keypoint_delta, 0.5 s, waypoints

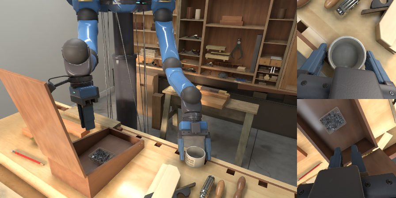R -188 346 559, 9 98 -20, 63 -21 -75, 22. L 166 490 580, 1 76 -65, -100 0 -2, 83. Camera 512, 0 42 91, 100 -1 0

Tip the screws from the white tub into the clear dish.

R530562512482499518484513544 L500495503492501500506501500
